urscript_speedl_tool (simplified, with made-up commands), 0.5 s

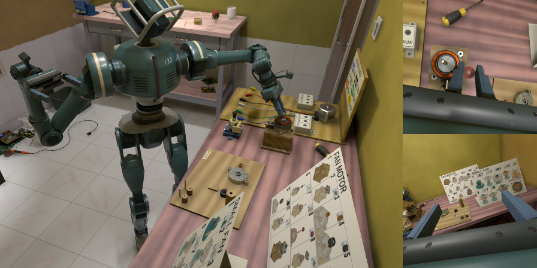R -427 424 826, 85 7 -53, -53 2 -85, 110. L 351 605 1038, 47 84 -27, -47 -2 -88, 21. Base. Camera 804, 2 57 82, 100 -3 0

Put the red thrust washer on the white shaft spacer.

right: speedl(in_tool([0.000, 0.000, 0.000, 0.00, 0.00, 0.00]), a=5)
right: rq_move(0)
left: speedl(in_tool([0.026, -0.091, -0.005, 0.00, 0.00, 0.00]), a=5)
left: rq_move(210)
set_base([0.000, 0.000, 0.000])
